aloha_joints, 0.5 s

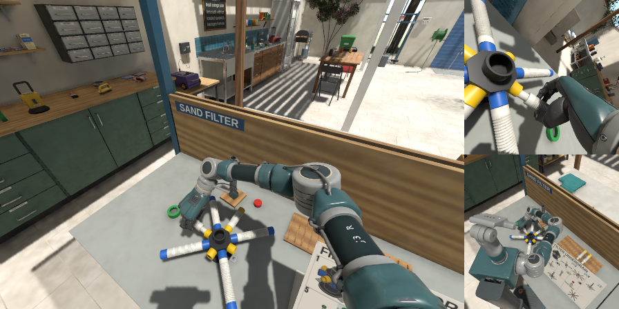R joints 78 15 -101 63 127 -65 -106, 539 70 78, 12 14 -98, -72 69 1, 22, tips 14 29 124, 23 65 125, 6 65 125, -10 43 56, -22 41 51. Torso joints 808. Base. Camera 141 -14 683, 78 -11 -61, -14 -99 0
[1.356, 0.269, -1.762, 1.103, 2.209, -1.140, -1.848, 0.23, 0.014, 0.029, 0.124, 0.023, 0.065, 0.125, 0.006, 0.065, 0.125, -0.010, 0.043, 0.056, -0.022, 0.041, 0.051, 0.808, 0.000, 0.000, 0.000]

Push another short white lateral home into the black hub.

[1.355, 0.166, -1.796, 0.954, 2.215, -1.315, -1.855, 0.07, 0.017, 0.055, 0.114, 0.022, 0.053, 0.121, 0.005, 0.051, 0.120, -0.011, 0.042, 0.056, -0.021, 0.041, 0.051, 0.808, 0.000, 0.000, 0.000]
